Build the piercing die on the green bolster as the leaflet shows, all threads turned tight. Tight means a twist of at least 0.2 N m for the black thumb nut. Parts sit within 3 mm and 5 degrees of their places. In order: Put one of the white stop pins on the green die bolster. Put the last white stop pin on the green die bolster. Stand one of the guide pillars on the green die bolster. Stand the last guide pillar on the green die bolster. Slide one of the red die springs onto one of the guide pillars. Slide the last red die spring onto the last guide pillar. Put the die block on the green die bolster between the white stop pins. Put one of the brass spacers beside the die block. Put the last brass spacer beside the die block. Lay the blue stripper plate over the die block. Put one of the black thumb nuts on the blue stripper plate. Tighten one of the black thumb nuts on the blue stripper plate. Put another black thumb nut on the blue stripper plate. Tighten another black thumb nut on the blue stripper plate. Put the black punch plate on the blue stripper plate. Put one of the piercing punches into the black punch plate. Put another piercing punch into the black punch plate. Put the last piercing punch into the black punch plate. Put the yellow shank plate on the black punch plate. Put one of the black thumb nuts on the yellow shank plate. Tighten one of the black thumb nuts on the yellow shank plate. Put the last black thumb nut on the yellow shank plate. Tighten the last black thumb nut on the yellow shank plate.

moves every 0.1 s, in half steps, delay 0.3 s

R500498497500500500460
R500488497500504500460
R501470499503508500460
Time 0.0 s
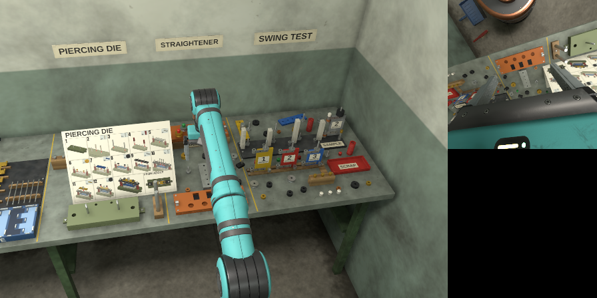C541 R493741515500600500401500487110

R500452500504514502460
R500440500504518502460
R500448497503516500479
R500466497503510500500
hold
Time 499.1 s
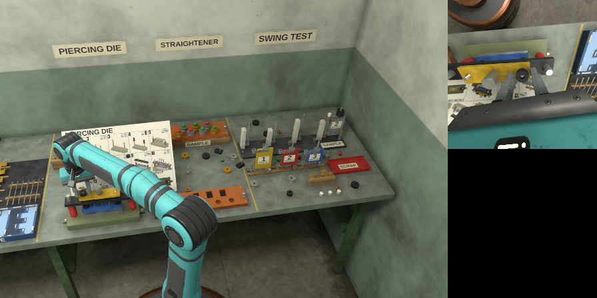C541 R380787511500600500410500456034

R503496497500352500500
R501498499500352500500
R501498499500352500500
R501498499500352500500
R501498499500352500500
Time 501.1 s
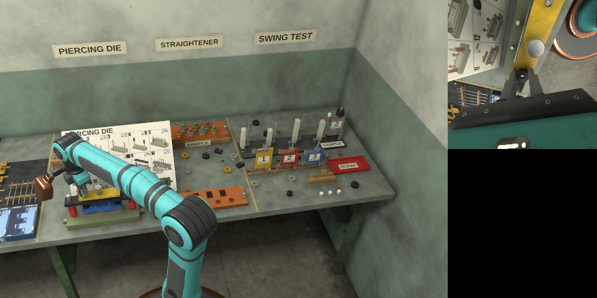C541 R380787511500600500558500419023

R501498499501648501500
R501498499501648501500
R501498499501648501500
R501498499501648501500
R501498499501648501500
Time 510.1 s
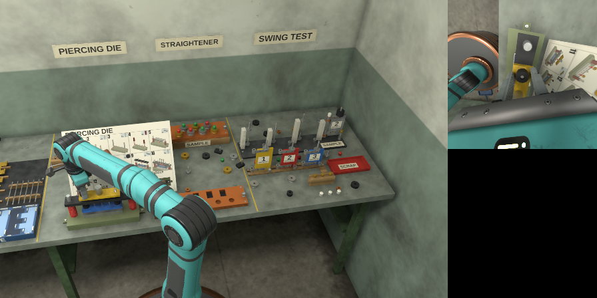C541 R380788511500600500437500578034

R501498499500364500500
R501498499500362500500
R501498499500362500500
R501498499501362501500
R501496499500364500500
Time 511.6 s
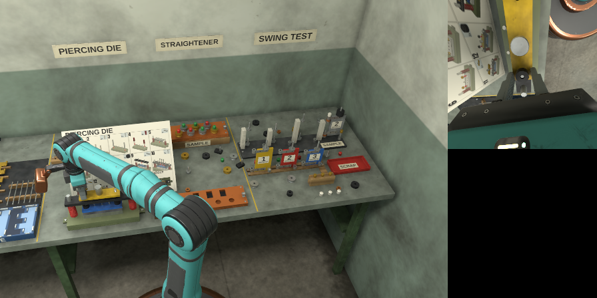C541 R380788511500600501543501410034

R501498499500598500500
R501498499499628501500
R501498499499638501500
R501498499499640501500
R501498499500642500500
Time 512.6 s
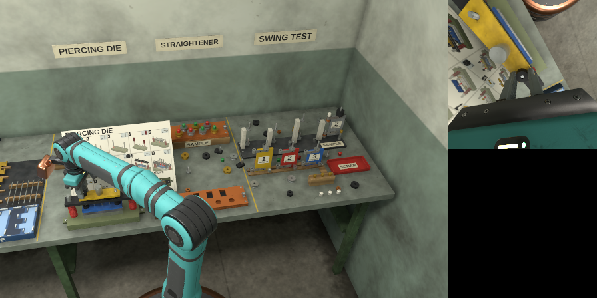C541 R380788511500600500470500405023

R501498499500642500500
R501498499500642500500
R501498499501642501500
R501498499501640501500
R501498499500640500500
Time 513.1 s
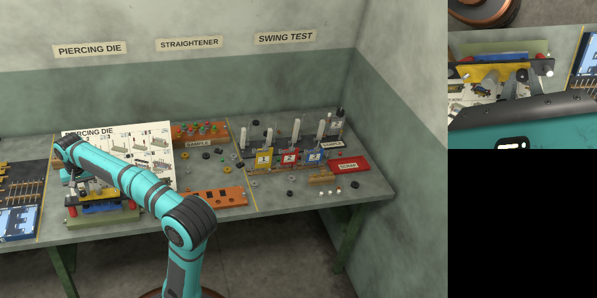C541 R380788511500600500404500473023

R501498499500640500500
R501498499500642500500
R501498499500634500500
R501498499500598500500
hold
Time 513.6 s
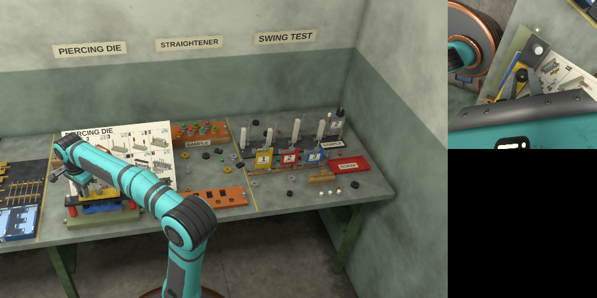C541 R380788511500600500425500566023

hold
hold
hold
hold
R501498499501500501514
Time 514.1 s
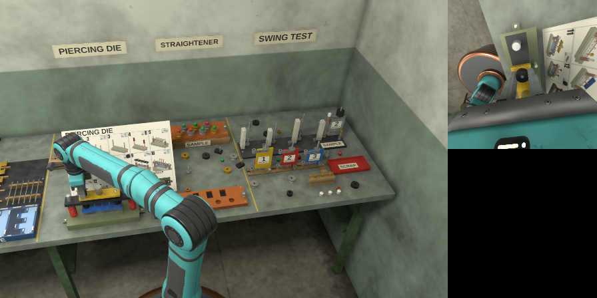C541 R380788511500600500478500597023

hold
hold
hold
R503482497500498500500
R503454497500494500500
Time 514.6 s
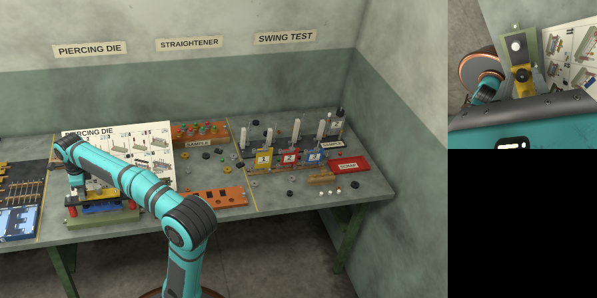C541 R380788511500600500478500598037

R520426500500486500500
R548410507500474500500
R582416513500464500500
R610434516500458500500
R627454520500454500500
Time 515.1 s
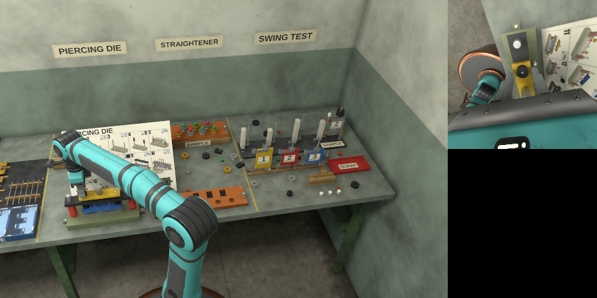C541 R381783511500600501475499597037

R637468521500454500500
R641478523501454499500
R644484523501454499500
R644488523501454499500
R642492524501454499500
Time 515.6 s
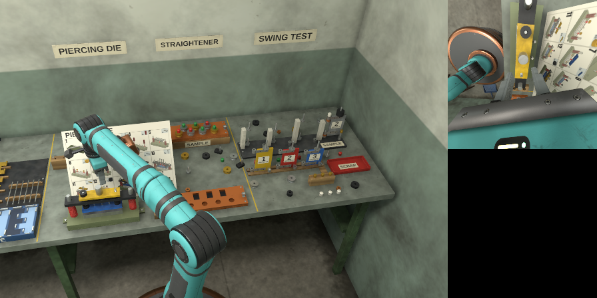C541 R401770515499600500449500586037

R644496526501454499505
R645496524503454497500
R645498524503454497500
R644498523503454497500
R644500523500454497500
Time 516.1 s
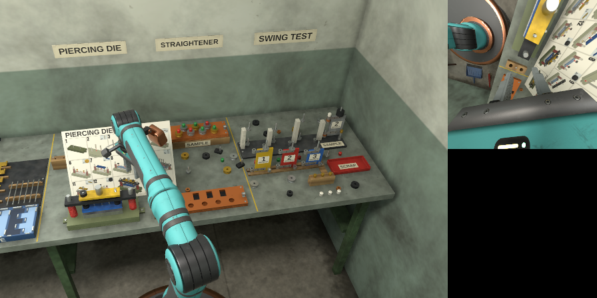C541 R430768520498600500424499565042

R644502523500454497500
R645502524500454497500
R645504524501454499500
R645504524503454497500
R645506524503454497500
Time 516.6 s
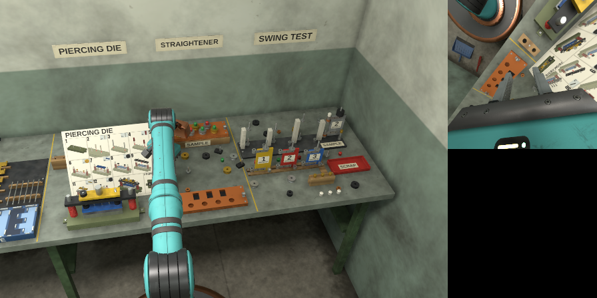C541 R459767525499600500407499537042

R645508524500454497500
R645510524500454497500
R645510524500454497500
R645512524501454499500
R645512524501454499500
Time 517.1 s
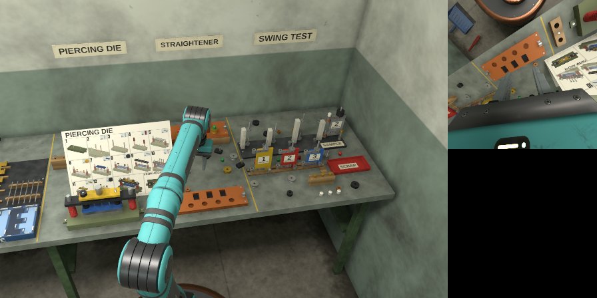C541 R487768530499600500400499506042

R645516524500454497500
R645518524500454497500
R645520524500454497500
R644522523500454497500
R642524524500454497500
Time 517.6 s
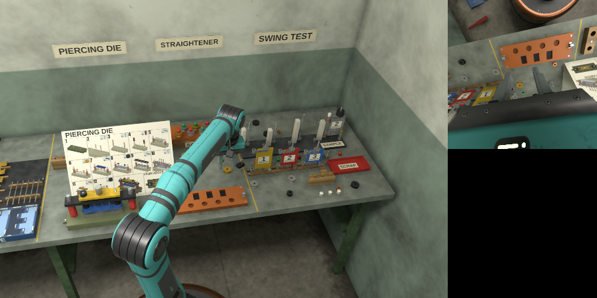C541 R516771535499600500404499473042

R641530523500454497500
R640534524499454499500
R635542523500454500500
R633548522501454499500
R625560521501454499500
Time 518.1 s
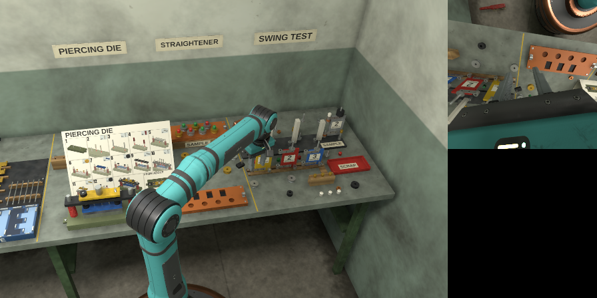C541 R545775540499600501417500444042

R617574518500454497500
R597594515499454499500
R575610511500454497500
R548614507501458499500
R525606503501464499500
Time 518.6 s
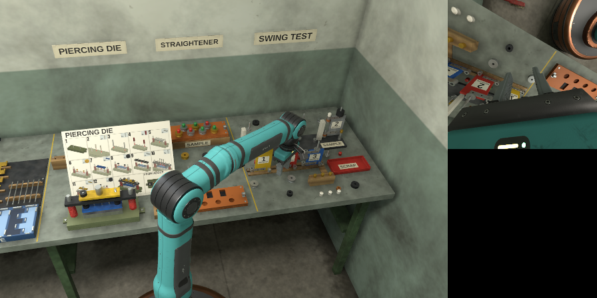C541 R572786545499600501440500420042

R511580500501472499500
R501548499
hold
hold
hold
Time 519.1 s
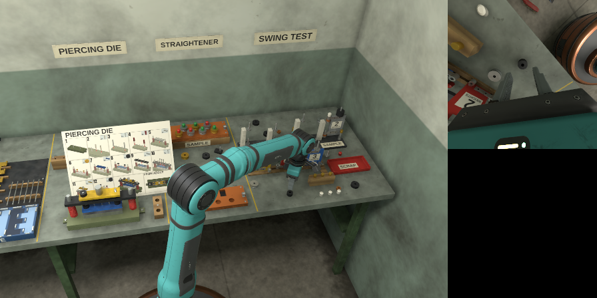C541 R582808547499600500464500407042

hold
hold
hold
R496496498
hold
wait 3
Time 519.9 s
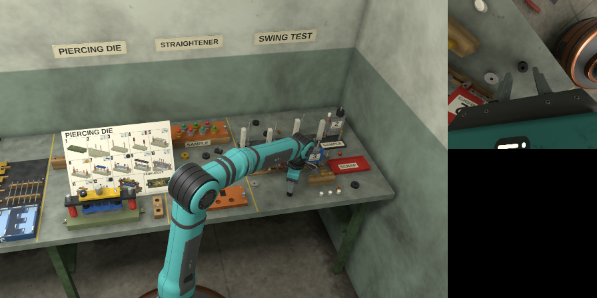C541 R582811547500600501467501405042

R500516497
R500536497497500500500
R500552497
R499554499
R497540497
hold
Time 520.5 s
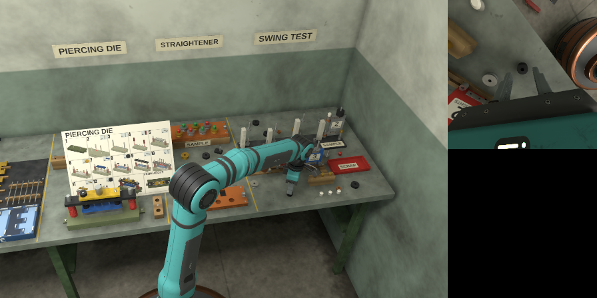C541 R582814547500600500467500405042

hold
hold
R499498499500500500460
R499498499500500500460
R499498499500500500467
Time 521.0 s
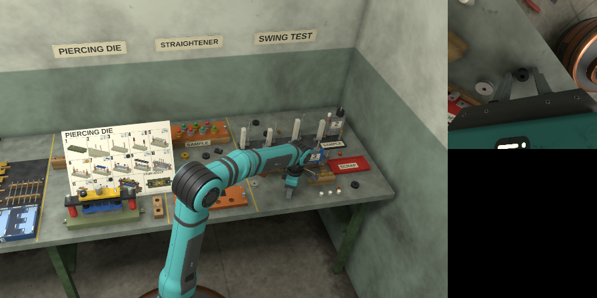C541 R582821547500600499467499405042

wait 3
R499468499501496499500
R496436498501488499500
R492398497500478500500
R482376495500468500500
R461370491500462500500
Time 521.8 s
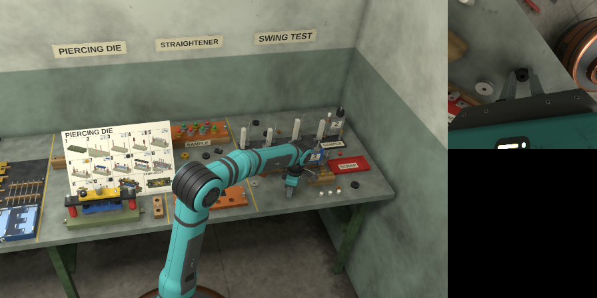C541 R582820547500600499468499405025

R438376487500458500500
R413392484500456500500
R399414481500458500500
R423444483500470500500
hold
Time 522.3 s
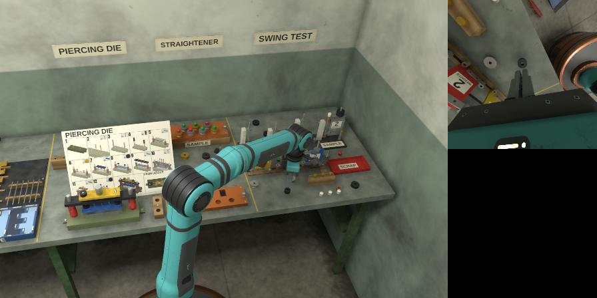C541 R577798546500600500489500401000

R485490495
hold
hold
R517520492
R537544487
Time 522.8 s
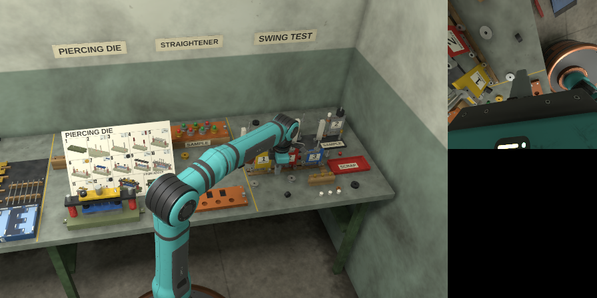C541 R564787544500600500508500400000

R557572481
R568588476
R573598475
R570602475
R560592479
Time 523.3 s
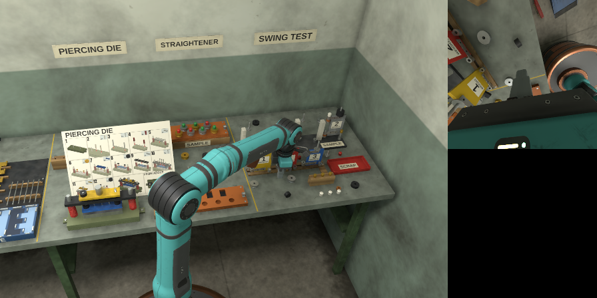C541 R569793542500600500508500400000

R544580483
R524554493
R508534503
R497514508
R494504511
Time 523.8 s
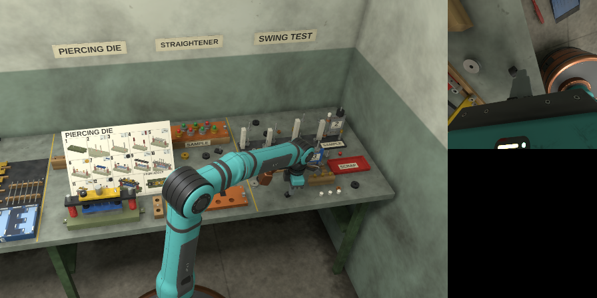C541 R582812538500600500508500400000

R493498513
R493494513
R493490513
R491488511
R491488511
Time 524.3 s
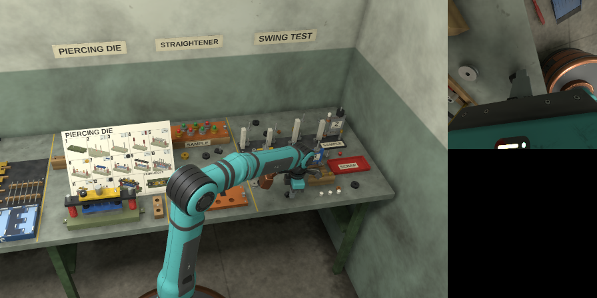C541 R583817540500600499508499400000

R491488511501502501520
R491484511501514501500
R491478511500526500540
R488470514500538500523
R483466519500544500500
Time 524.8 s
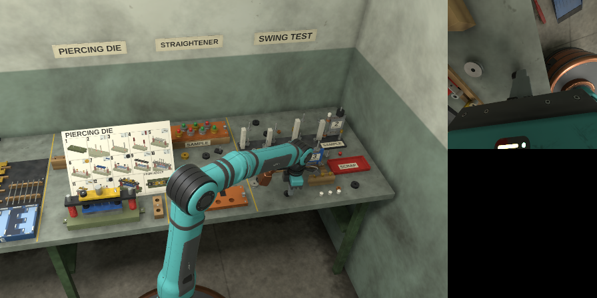C541 R581815542500600500508500400000

R478474524501548499500
R477484525501546499500
R481492518500534500500
hold
hold
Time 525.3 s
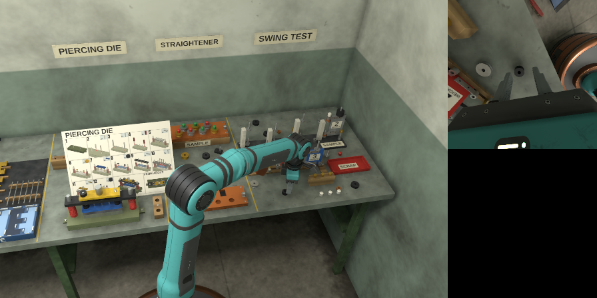C541 R579811546500600500483500401042

hold
hold
hold
R500518497501502499500
R500540497
R500556497
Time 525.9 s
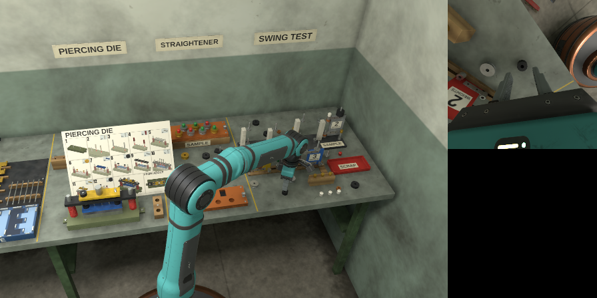C541 R577810549500600500469499405042

R501560499
R500542497
R500524497
hold
R499500499
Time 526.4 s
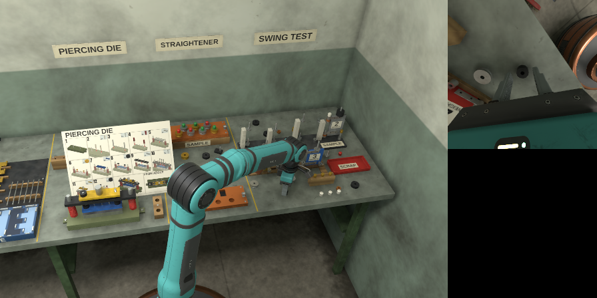C541 R577819549500600500468500405042

hold
R499498499500500500460
R499496499500500500460
R499496499500500500460
R499496499500500500476
hold
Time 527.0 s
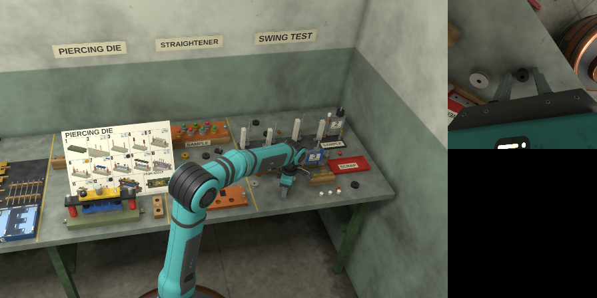C541 R577821549500600500468500405042

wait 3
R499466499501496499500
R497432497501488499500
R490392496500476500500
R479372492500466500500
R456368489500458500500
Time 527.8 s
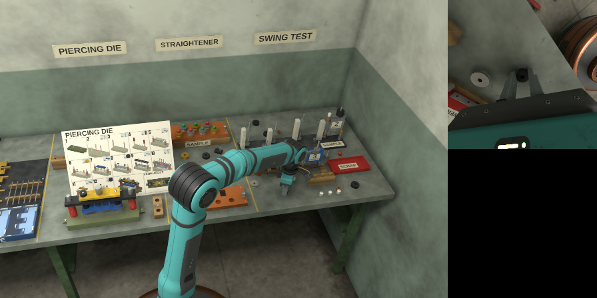C541 R577819549500600500469500405023

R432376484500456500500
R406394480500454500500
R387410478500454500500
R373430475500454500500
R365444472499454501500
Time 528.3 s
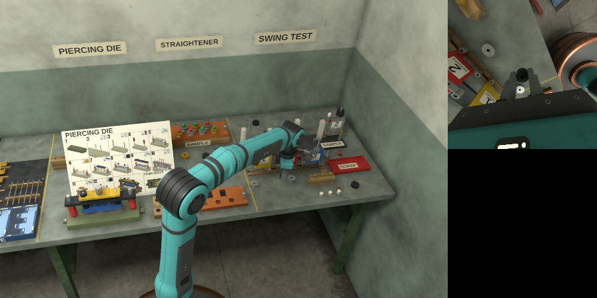C541 R570795547501600500494501400023

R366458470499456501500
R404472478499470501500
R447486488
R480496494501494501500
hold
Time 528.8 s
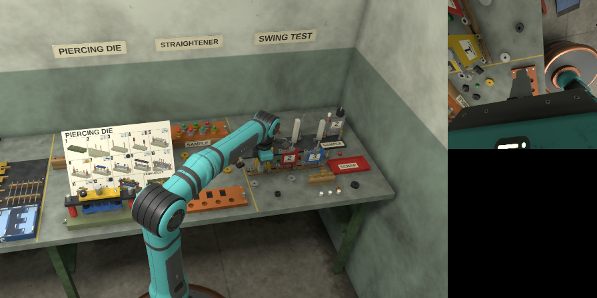C541 R544782542501600500526500403000

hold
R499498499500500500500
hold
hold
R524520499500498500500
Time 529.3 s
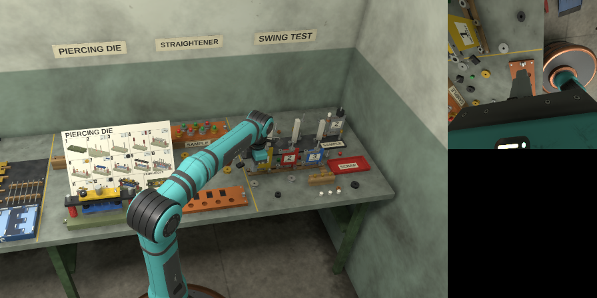C541 R540781541500600501530501405000

R551542504500496500540
R582570507500496500540
R599586510500494500537
R604596511500494500500
R603600509500494500500
